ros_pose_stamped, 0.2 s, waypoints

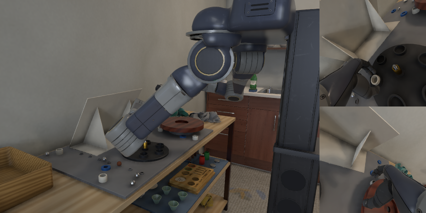R 560 -341 139, 0 0 -100, 94 -34 0, 74, tips 15 2 125, 23 91 125, 6 92 125, -10 40 66, -21 39 60. L 539 -33 50, 0 0 -100, -94 34 0, 36, tips 15 -21 124, 24 -72 125, 6 -72 125, -10 -43 55, -22 -42 51. Base. Camera -110 762 455, 51 -84 -20, -85 -52 1
right_pose: {position: {x: 0.5600, y: -0.3405, z: 0.1393}, orientation: {x: -0.819, y: -0.574, z: 0.001, w: 0.001}}
right_gripper: {position: 0.0742}
right_thumb: {thumb_x: 0.0151, thumb_y: 0.0025, thumb_z: 0.1249}
right_index: {index_x: 0.0233, index_y: 0.0914, index_z: 0.1249}
right_middle: {middle_x: 0.0065, middle_y: 0.0919, middle_z: 0.1254}
right_ring: {ring_x: -0.0097, ring_y: 0.0404, ring_z: 0.0661}
right_little: {little_x: -0.0211, little_y: 0.0393, little_z: 0.0597}
left_pose: {position: {x: 0.5386, y: -0.0330, z: 0.0504}, orientation: {x: 0.576, y: -0.818, z: 0.000, w: 0.001}}
left_gripper: {position: 0.0359}
left_thumb: {thumb_x: 0.0150, thumb_y: -0.0212, thumb_z: 0.1243}
left_index: {index_x: 0.0242, index_y: -0.0718, index_z: 0.1250}
left_middle: {middle_x: 0.0062, middle_y: -0.0725, middle_z: 0.1246}
left_ring: {ring_x: -0.0104, ring_y: -0.0434, ring_z: 0.0555}
left_little: {little_x: -0.0220, little_y: -0.0417, little_z: 0.0507}
base: {forward: 0.0000, left: 0.0000, turn_left: 0.000}

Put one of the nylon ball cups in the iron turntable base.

right_pose: {position: {x: 0.5601, y: -0.3406, z: 0.1391}, orientation: {x: -0.819, y: -0.574, z: 0.001, w: 0.001}}
right_gripper: {position: 0.0744}
right_thumb: {thumb_x: 0.0152, thumb_y: 0.0026, thumb_z: 0.1248}
right_middle: {middle_x: 0.0064, middle_y: 0.0912, middle_z: 0.1255}
right_ring: {ring_x: -0.0097, ring_y: 0.0404, ring_z: 0.0664}
right_little: {little_x: -0.0205, little_y: 0.0389, little_z: 0.0597}
left_pose: {position: {x: 0.5383, y: -0.0318, z: 0.0547}, orientation: {x: 0.576, y: -0.818, z: 0.000, w: 0.001}}
left_gripper: {position: 0.0364}
left_thumb: {thumb_x: 0.0151, thumb_y: -0.0217, thumb_z: 0.1243}
left_index: {index_x: 0.0242, index_y: -0.0716, index_z: 0.1251}
left_middle: {middle_x: 0.0061, middle_y: -0.0729, middle_z: 0.1247}
left_ring: {ring_x: -0.0104, ring_y: -0.0419, ring_z: 0.0585}
left_little: {little_x: -0.0220, little_y: -0.0407, little_z: 0.0532}
base: {forward: -0.0001, left: 0.0001, turn_left: 0.000}
